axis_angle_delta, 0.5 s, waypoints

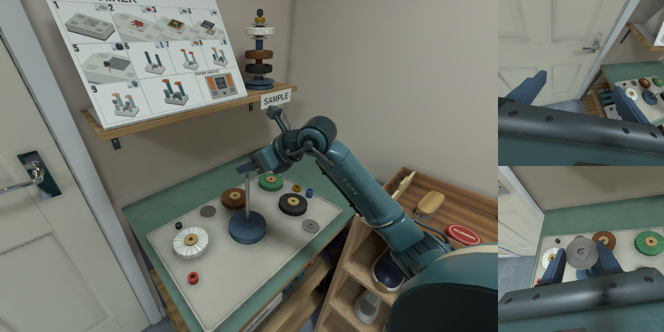R 542 -255 253, 72 33 -61, 41 -91 0, 51. L 355 430 428, 86 -16 -48, -16 -99 5, 110. Base. Head -27 32. Camera 109 -40 552, 76 -38 -53, -45 -89 0

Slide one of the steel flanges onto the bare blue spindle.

right position: 0.1 -0.1 -13.0; rotation: 0.54 0.71 0.46 0.3; gripper: 4.1
left position: 0.0 0.0 0.0
base: 0.0 0.0 0.0
